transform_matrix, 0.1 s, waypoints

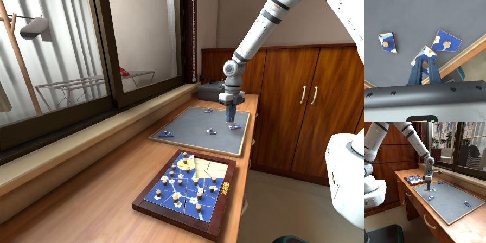R 530 -116 75, 0 0 -100, -48 -88 0, 11. Camera 289 633 369, 53 -76 -37, -83 -56 -3
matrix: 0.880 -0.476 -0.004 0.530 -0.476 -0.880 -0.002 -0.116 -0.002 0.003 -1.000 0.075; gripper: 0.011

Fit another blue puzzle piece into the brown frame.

matrix: 0.913 -0.407 -0.007 0.519 -0.407 -0.913 0.007 -0.022 -0.009 -0.004 -1.000 0.075; gripper: 0.000
